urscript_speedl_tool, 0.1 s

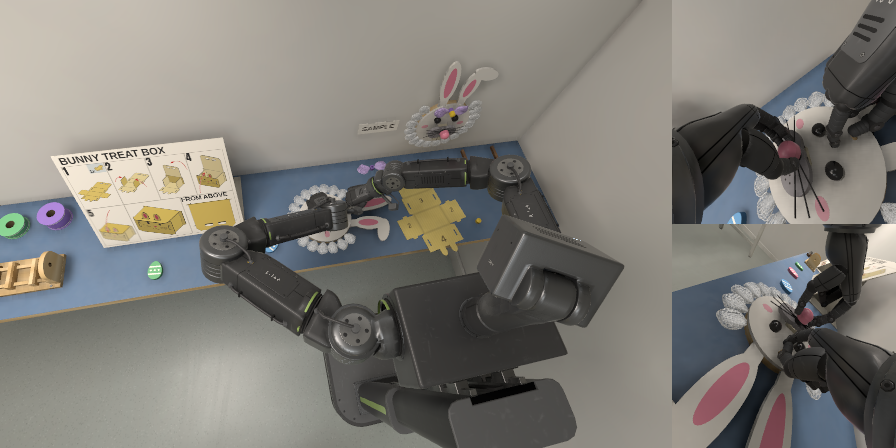R 123 996 494, -3 100 -1, -99 -4 -14, 0, tips 27 66 79, 24 93 102, 5 34 54, -9 31 49, -19 31 46. L 20 958 468, 0 100 1, 40 1 -92, 19, tips 12 -22 104, 20 -53 105, 5 -55 105, -9 -36 47, -18 -35 43. Base. Camera 1019, 6 91 41, 100 -7 0

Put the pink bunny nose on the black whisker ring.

speedl(in_tool([0.000, 0.000, 0.000, 0.00, 0.00, 0.00]), a=5) # right
rq_move(255) # right
set_thumb([0.000, 0.000, 0.000]) # right
set_index([0.000, 0.000, 0.000]) # right
set_middle([0.000, 0.000, 0.000]) # right
set_ring([0.000, 0.000, 0.000]) # right
set_little([0.000, 0.000, 0.000]) # right
speedl(in_tool([0.000, 0.000, 0.000, 0.00, 0.01, 0.92]), a=5) # left
rq_move(242) # left
set_thumb([0.000, 0.000, 0.000]) # left
set_index([0.000, 0.000, 0.000]) # left
set_middle([0.000, 0.000, 0.000]) # left
set_ring([0.000, 0.000, 0.000]) # left
set_little([0.000, 0.000, 0.000]) # left
set_base([0.000, 0.000, 0.00])
